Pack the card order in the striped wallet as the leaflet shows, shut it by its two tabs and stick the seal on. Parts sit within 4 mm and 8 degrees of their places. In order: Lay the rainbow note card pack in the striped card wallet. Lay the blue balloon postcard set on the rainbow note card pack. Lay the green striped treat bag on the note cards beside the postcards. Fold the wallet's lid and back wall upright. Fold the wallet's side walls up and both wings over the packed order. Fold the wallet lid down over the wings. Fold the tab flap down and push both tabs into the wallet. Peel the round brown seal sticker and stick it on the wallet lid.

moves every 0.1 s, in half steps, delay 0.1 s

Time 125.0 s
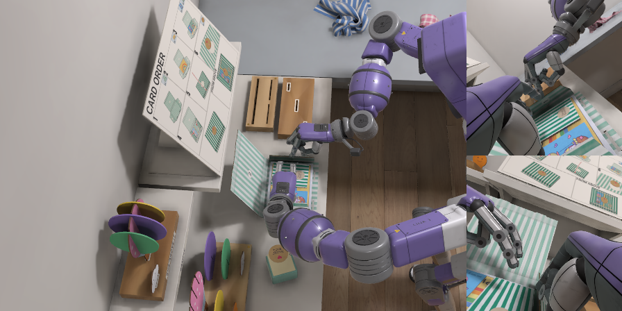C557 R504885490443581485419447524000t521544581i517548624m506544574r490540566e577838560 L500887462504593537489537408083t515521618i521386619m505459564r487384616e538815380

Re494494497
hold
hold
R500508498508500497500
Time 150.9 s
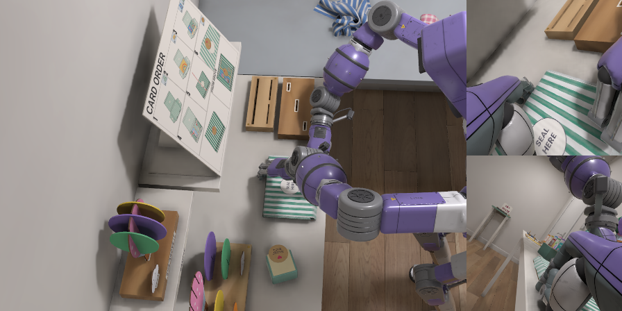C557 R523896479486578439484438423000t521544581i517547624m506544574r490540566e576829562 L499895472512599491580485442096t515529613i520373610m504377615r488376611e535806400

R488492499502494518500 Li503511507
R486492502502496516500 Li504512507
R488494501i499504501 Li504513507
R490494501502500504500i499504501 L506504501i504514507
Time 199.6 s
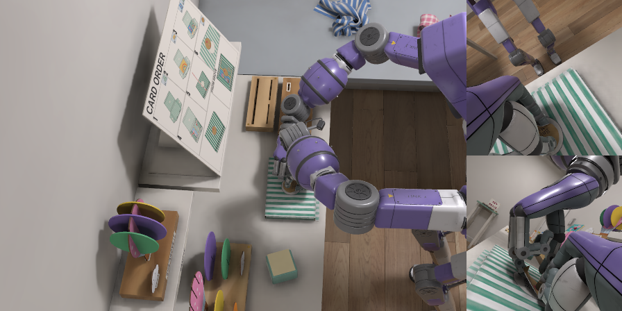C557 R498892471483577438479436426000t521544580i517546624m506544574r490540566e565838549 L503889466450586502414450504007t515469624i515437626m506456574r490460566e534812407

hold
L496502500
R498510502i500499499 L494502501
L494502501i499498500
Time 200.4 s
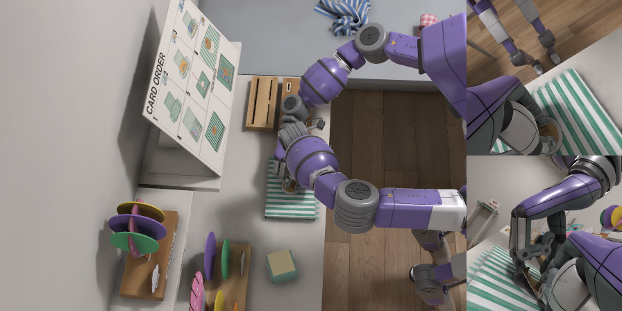C557 R498891471483577438479436426000t521544580i518545624m506544574r490540566e565837549 L502888466450587502413450505008t515469624i515436626m506456574r490460566e534812407

R499486512i500499500e501484506
R500490516i500501500
R498494514
Ri499504501 Li500501499
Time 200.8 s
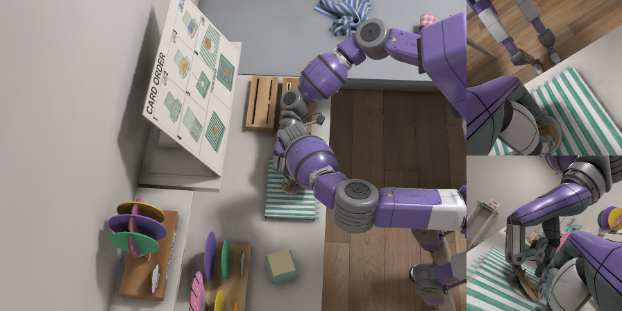C557 R498889474483577439479436426000t521544580i518544623m506544574r490540566e566835551 L502888466450587502414450504007t515469624i515437626m506456574r490460566e534812408

hold
hold
hold
hold
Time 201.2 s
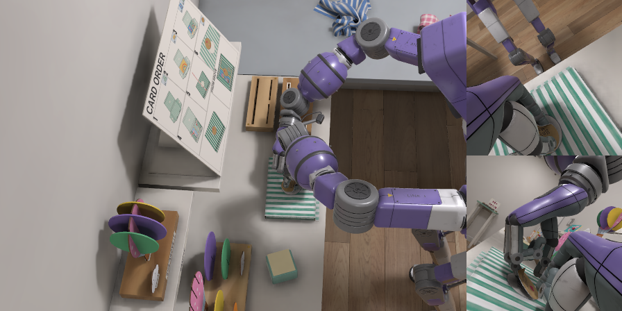C557 R497889474483577439479436426000t522544580i517548624m506544574r490540566e566834551 L502889466450586502414450504006t515469624i515439625m506456574r490460566e534812408

R500498502502500500500 Li499499501
R499496504506500499500
R497492506514500496500
R495488509520500496500
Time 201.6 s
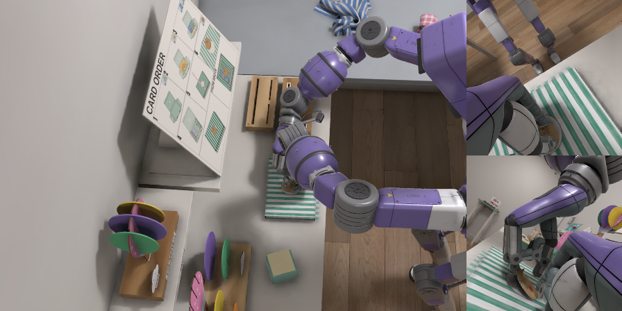C557 R497888475483579441478439424000t522544580i517548624m506544574r490540566e566833551 L502889466450586502414450504007t515469624i515438626m506456574r490460566e534812408

R495486511521498493500
R495488511521500493500
R497490506516500496500
R499494506510500499500
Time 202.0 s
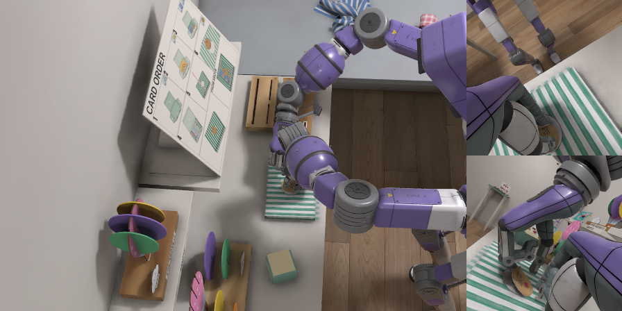C557 R496886477487588454476452416000t522544580i517548624m506544574r490540566e564824550 L502889466450586502414450504007t515469624i515438626m506456574r490460566e534812408

hold
hold
R500500500 Li499499499
hold
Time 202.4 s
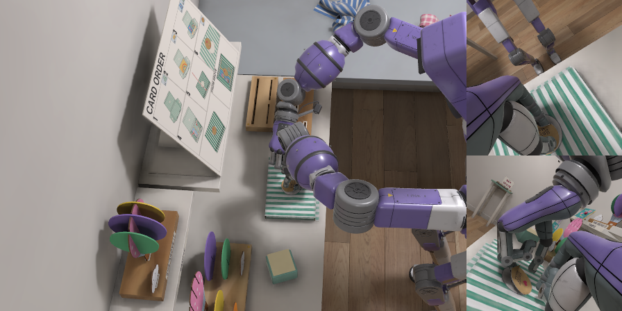C557 R496885478487589456476455414000t522544580i517548624m506544574r490540566e563821550 L502889466450586502414450504007t515469624i515438626m506456574r490460566e534812408

hold
R502502498498500500500 L500500498500504500500
R501504494494500501500 L500500498500508500500
R505508489486500504500 L500500498500510500500
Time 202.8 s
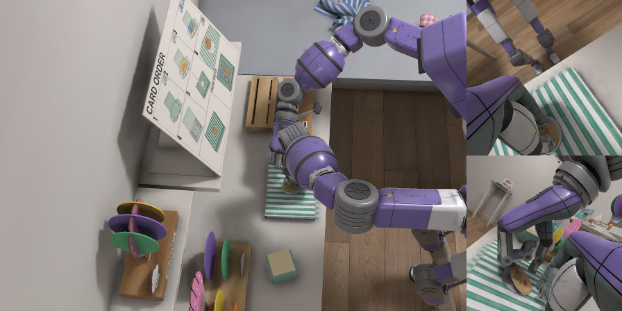C557 R496886478487589455476454415000t522544580i517548624m506544574r490540566e563821550 L502889466450586503414450506007t515469624i515438625m506456574r490460566e534812407

R504512485481500506500 L500500498500510500500
R506514485479500507500
R506514485478500505500 Li499500501
R504512487484500504500
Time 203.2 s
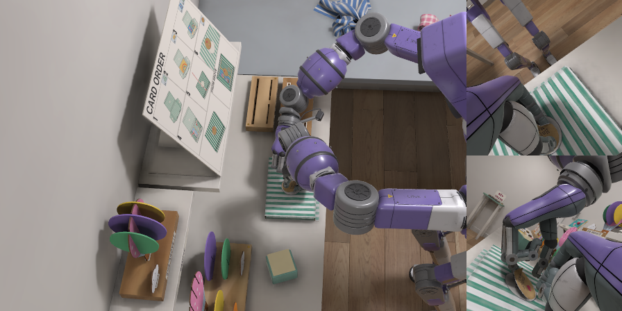C557 R497888474484581444478442422000t522544580i517548624m506544574r490540566e565830551 L502889465450587506414450511007t515469624i515438625m506456574r490460566e534812407

R503512488490500503500
R501510488494500501500
R501510490
R501510494
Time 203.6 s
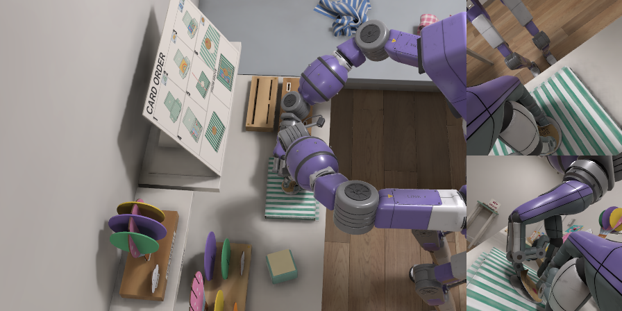C557 R498890471483577438479436426000t522544580i517548624m506544574r490540566e566836550 L502888465450587506414450511007t515469624i515438626m506456574r490460566e534812407

R500512498
R500510500
R500510502i499503501 Li500500499
R500510502
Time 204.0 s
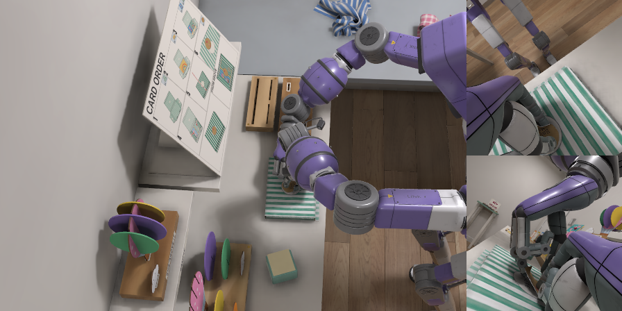C557 R498892471483577438479436426000t522544580i517549624m506544574r490540566e565837549 L502888465450586506414450511007t515469624i515438626m506456574r490460566e534812407

R500512500i500502501
hold
hold
Ri500496499
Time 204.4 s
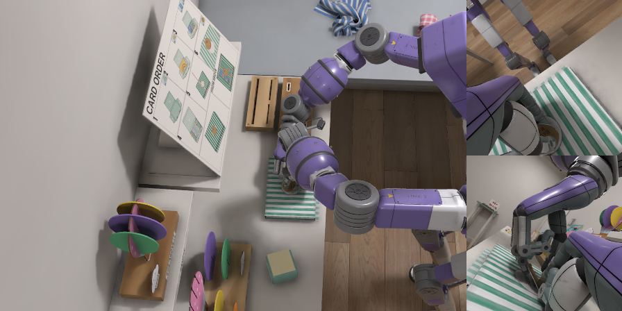C557 R498892471483576438479435427000t522544580i517552626m506544574r490540566e566838549 L502889466450586506414450511006t515469624i515439625m506456574r490460566e534812407

Ri500495498
Ri501494498 Li499499501
R498512500
R496514502i501492497
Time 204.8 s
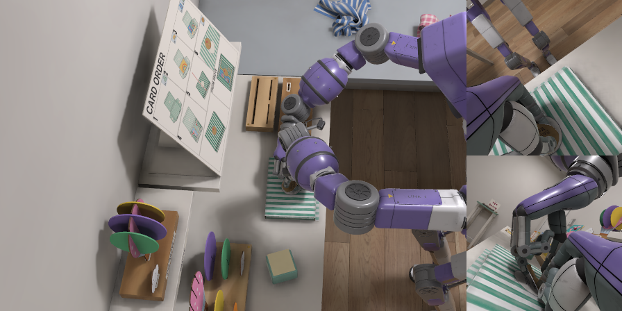C557 R498892471483576438479435427000t522544580i517550625m506544574r490540566e566838549 L502889465450586506414450511007t515469624i515438626m506456574r490460566e534812407

Ri501495498 L500500498
Ri501494498 L501500496
L503500496
L505500495
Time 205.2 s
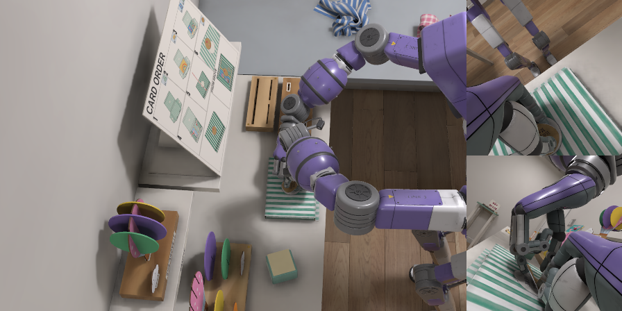C557 R498892471483576437479435427000t522544580i517550625m506544574r490540566e565838549 L502888465450586506414450511007t515469624i515438626m506456574r490460566e534811406

L507500493i500500499
Ri501493497 L503500496
Ri501492497 L502502498
hold
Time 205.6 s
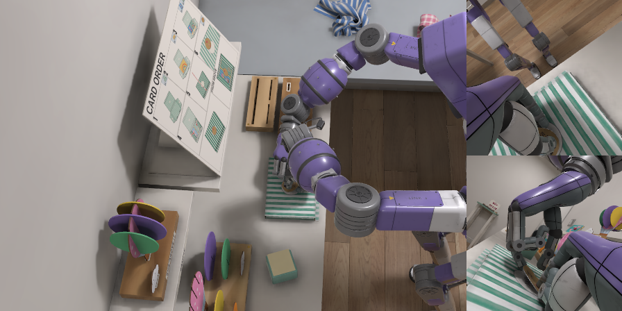C557 R498892471483576437479435427000t522544580i517550625m506544574r490540566e565838549 L504888464450586506414450511006t515469624i515439625m506456574r490460566e534811405

hold
hold
Ri501492497
hold
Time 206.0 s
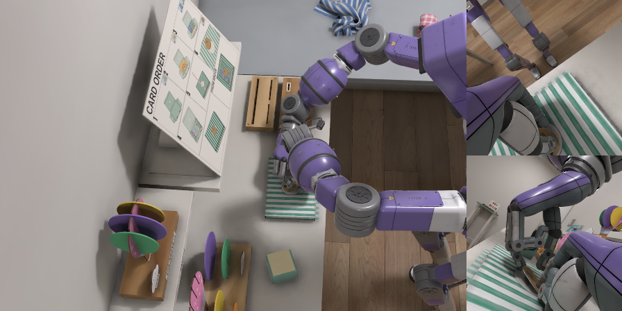C557 R498892471483576437479435427000t522544580i517550625m506544574r490540566e565838549 L504888464450586506414450511007t515469624i515439625m506456574r490460566e534811405

L496502500
Ri502491496
hold
Ri502487495
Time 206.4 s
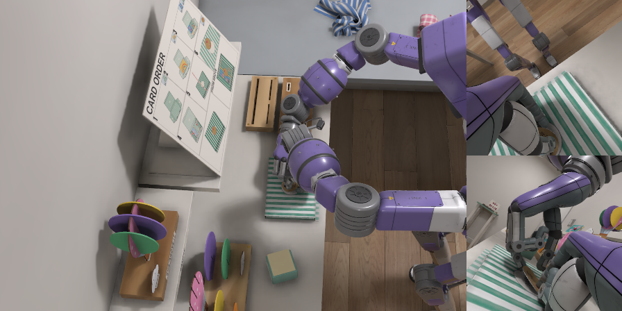C557 R498892471483576437479435427000t522544580i517550625m506544574r490540566e565838549 L504889464450586506414450511007t515469624i515439625m506456574r490460566e534811405

Ri501488496
Ri502488495
hold
Ri502489495
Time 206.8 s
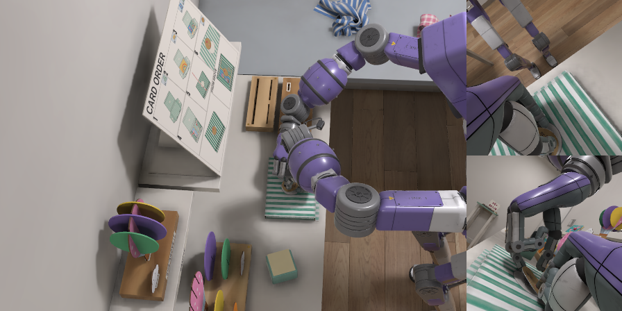C557 R498892471483576437479435427000t522544580i517548625m506544574r490540566e565838549 L504889464450586506414450511007t515469624i515439625m506456574r490460566e534811405

L500500500
Ri502490495 L505498493
Ri502489495 L508494487
Ri502489495 L508482485
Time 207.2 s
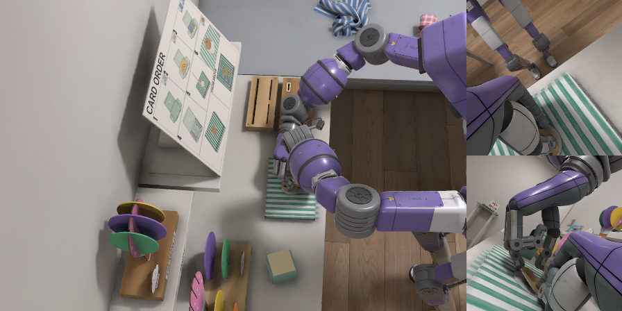C557 R498892471483576437479435427000t522544580i517549624m506544574r490540566e565838549 L505888463450586506414450511007t515469624i515439625m506456574r490460566e534811404

Ri503486494 L506468479500502496500
Ri502490496 L503460461499508490500
R500514504 L499460440496514484500
R500510504i502489495 L496460422496518480500
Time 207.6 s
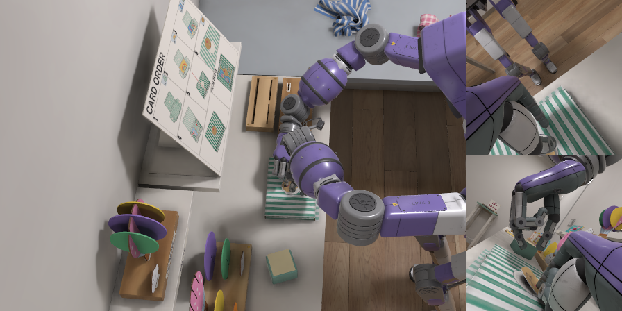C557 R498892471483576437479435427000t522544580i517549625m506544574r490540566e565838549 L506881456454589507413454514007t515469624i515439625m506456574r490460566e535807398

R500504502 L493462414493520477500e512482452
R500500502 L494466416493520477500
R498496502 L494470432496518480500
R499488504i502492496 L496480454496512486500
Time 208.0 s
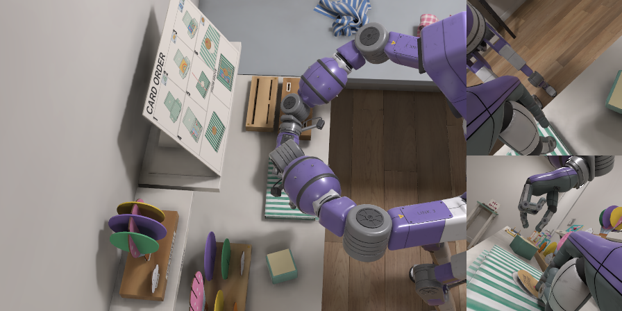C557 R497891471483577438479436426000t522544580i518542622m506544574r490540566e565837549 L506873437472595510410470531007t515469624i515439625m506456574r490460566e538804386

R499480512504500500500i501492497 L499488472497508492500
R499478524508500499500i499501501 L501496488498504496500
R498482534510500497500i498507504
R500486532510500497500
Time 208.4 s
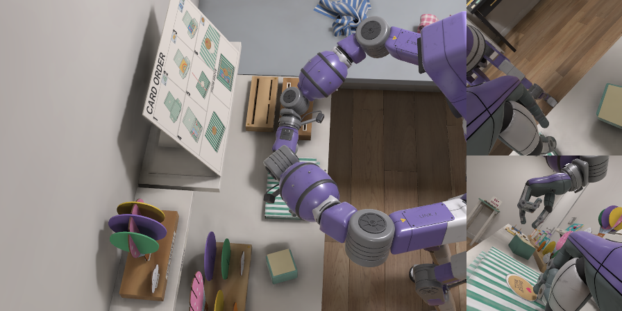C557 R497888475483579441479439424000t521543581i519542623m506544574r490540566e566833551 L506871433476597510410474534007t515469624i515439625m506456574r490460566e538803384

R501490524508500497500i499505502
hold
R500500502502500500500i500502501
Ri500501500
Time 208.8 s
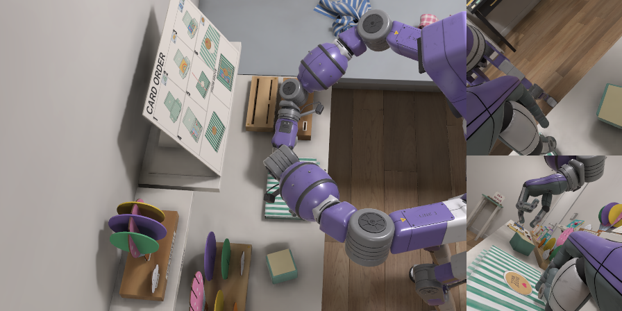C557 R497886479485582445477442421000t522544580i518547624m506544574r490540566e567829553 L506871433476597509410474534007t515469624i515439625m506456574r490460566e538803385

hold
hold
Ri499500500
Ri500499500
hold
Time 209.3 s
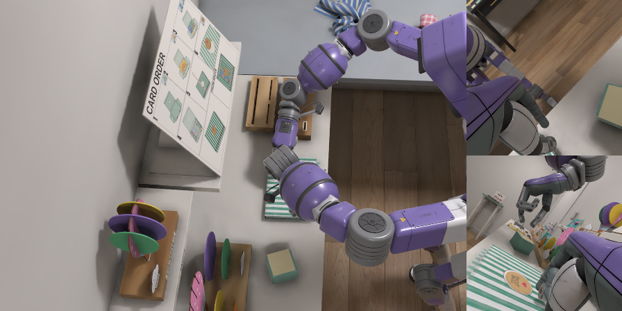C557 R497886479484582445478443421000t522544580i517547624m506544574r490540566e567829553 L506871433476597509410474534007t515469624i515439625m506456574r490460566e538803385

Ri500501500
Ri500501500
hold
hold
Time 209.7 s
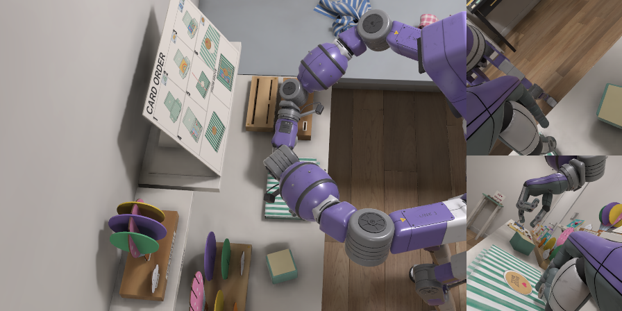C557 R497886479484582445478443421000t522544580i518546624m506544574r490540566e567829553 L506871433476597509410474534007t515469624i515439625m506456574r490460566e538803385

R501502496i500502501
R505506489496500500500
R509510479492500501500
R512514470490500503500i499501500
R512514470492500503500
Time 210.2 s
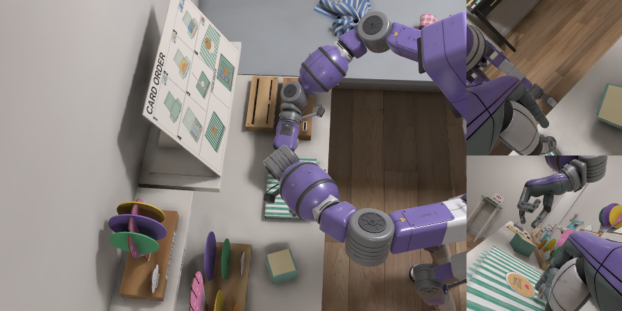C557 R498887477484580443478441423000t522544580i518547624m506544574r490540566e567831553 L506871433476597509410474534007t515469624i515439625m506456574r490460566e538803385

R511516474492500503500 L500498498
R508514483
R505512491 L500500500
R501510496
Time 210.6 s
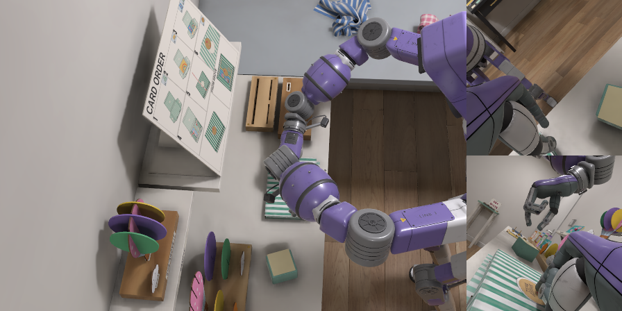C557 R501890471482577439479436426000t522544580i518546624m506544574r490540566e568836552 L506871433476597509410474534007t515469624i515439625m506456574r490460566e538803384

R500508498
R500506500
R500504498
hold
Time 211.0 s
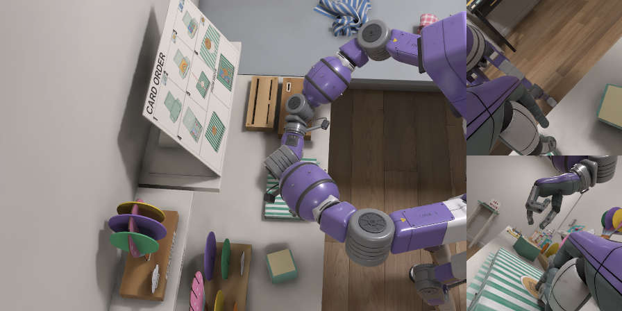C557 R501891470482577438479436426000t522544580i518546624m506544574r490540566e568837551 L506871433476597509410474534007t515469624i515439625m506456574r490460566e538803385

R502504498i500503501
R502504498
hold
Ri499504501
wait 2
R500506500i499505501
R498510502
R498510502
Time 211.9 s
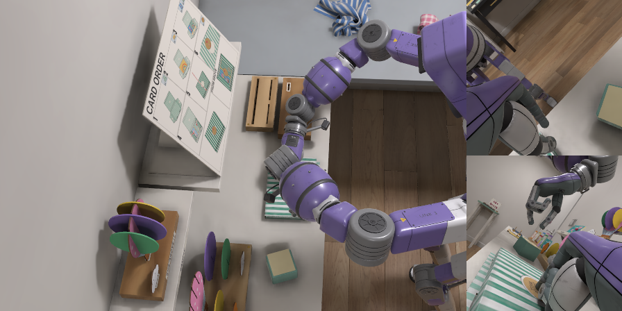C557 R501892470482577438479436426000t522544580i517547624m506544574r490540566e567837551 L506871433476597509410474534007t515469624i515439625m506456574r490460566e538803385

R498512502i499505502
R498504502i499505502
R498494500i499503501
R488490497i500501500
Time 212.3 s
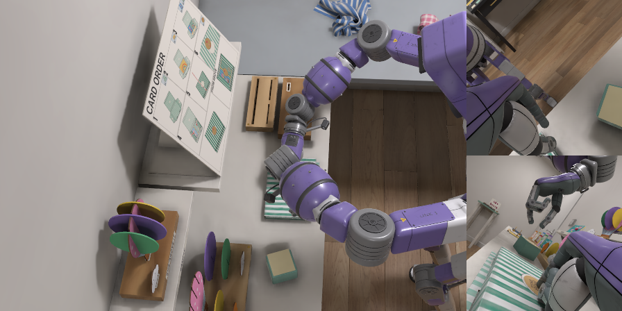C557 R501892471482577438479436426000t522544580i517552626m506544574r490540566e568837551 L506871433476597509410474534007t515469624i515439625m506456574r490460566e538803385

R474492499i500498499
R476502501i500497499
R488514503i500499500
R498516502i500502501e493504493
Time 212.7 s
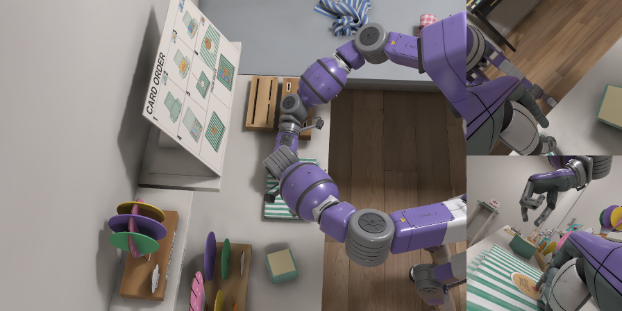C557 R497891471483577439479436426000t522544580i517547624m506544574r490540566e565837549 L506871433476597509410474534007t515469624i515439625m506456574r490460566e538803385

R500512502500500500500i500501500
R500504500
R500494498
R503492492
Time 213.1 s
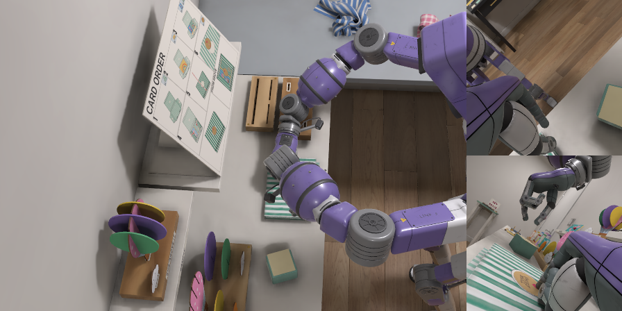C557 R497892471483577438479436426000t522544580i517547624m506544574r490540566e565837548 L506871433476597509410474534007t515469624i515439625m506456574r490460566e538803385

R506494479i500501500
R506504481i500501500
R503514492
R500516500i500501500
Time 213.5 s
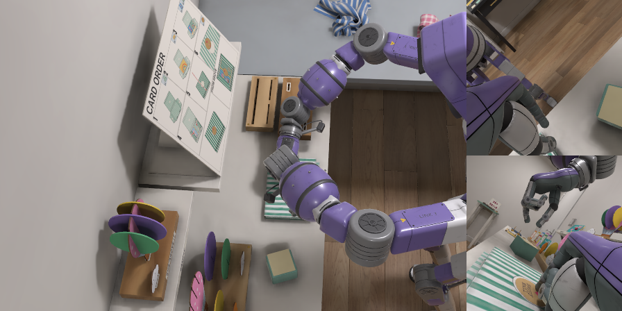C557 R497891468483577438479436426000t521544580i518546624m506544574r490540566e564837548 L506871433476597509410474534007t515469624i515439625m506456574r490460566e538803385

R500512502
R500504502
R502494500
R507492495i499501500
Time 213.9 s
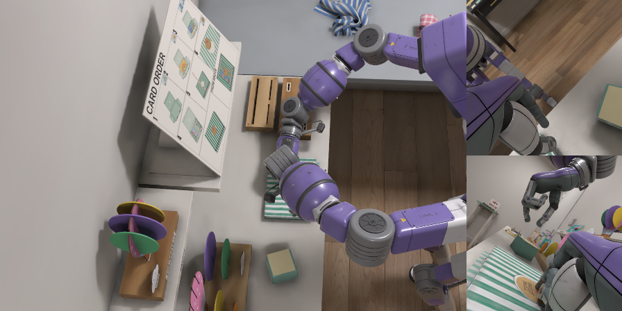C557 R498891468483577438479436426000t521544580i518546624m506544574r490540566e564837548 L506871433476597509410474534007t515469624i515439625m506456574r490460566e538803385

R517496490
R517504490i500501500
R510514497
R502516502
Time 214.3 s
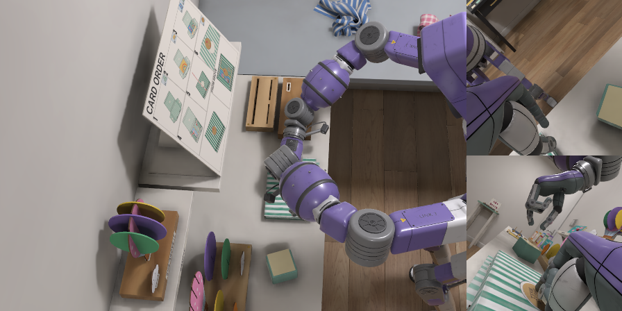C557 R500891466483577438479436426000t521544580i518545624m506544574r490540566e565837549 L506871433476597509410474534007t515469624i515439625m506456574r490460566e538803385

hold
R500504500
R500494500i500501500
R508492501
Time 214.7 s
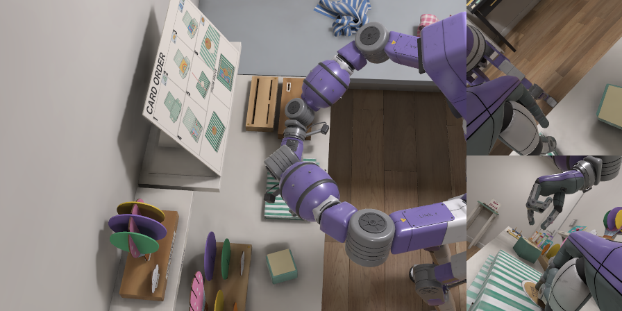C557 R500891467483577438479436426000t521544580i518546624m506544574r490540566e566837549 L506871433476597509410474534007t515469624i515439625m506456574r490460566e538803385

R519496504
R519504506i500501500
R508514503
R500514502
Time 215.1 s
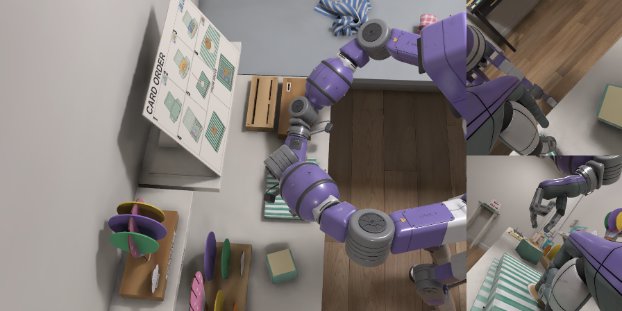C557 R503891467483577438479436426000t521544580i518545624m506544574r490540566e568837552 L506871433476597509410474534007t515469624i515439625m506456574r490460566e538803385

R500512502
R500506502i499501500
R500494500
R503492506i499501500
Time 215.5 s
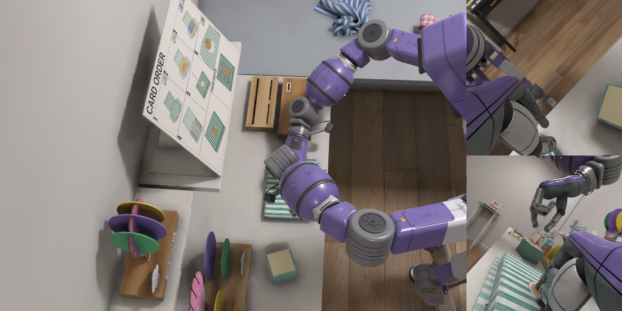C557 R504891468483577438479436426000t521544580i517546624m506544574r490540566e568837552 L506871433476597509410474534007t515469624i515439625m506456574r490460566e538803385

R508496515
R510504515i500501500
R505514509
R500514504
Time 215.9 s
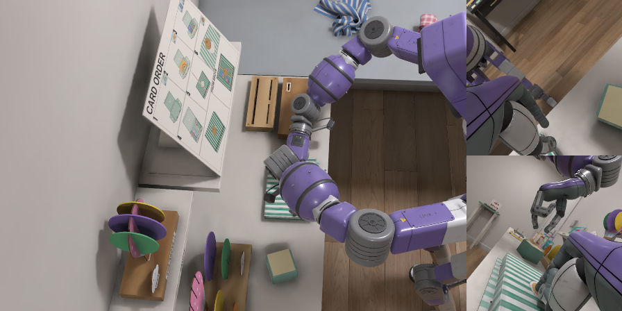C557 R505891470483577438479436426000t521544580i518545624m506544574r490540566e569836554 L506871433476597509410474534007t515469624i515439625m506456574r490460566e538803385

R498512502
R498504502i500501500
R500494500
R497492506
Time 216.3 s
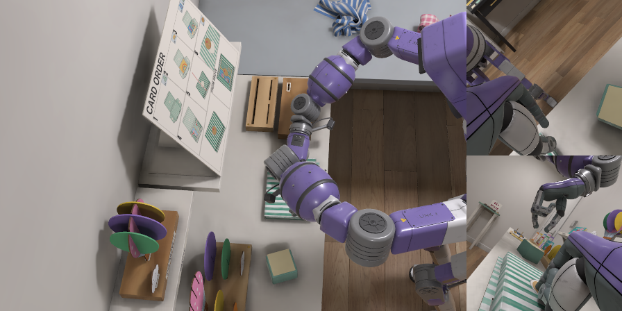C557 R505891470483577438479436426000t521544580i518546624m506544574r490540566e570837554 L506871433476597509410474534007t515469624i515439625m506456574r490460566e538803384

R492494517
R494504519i500501500
R497514510
R500516502
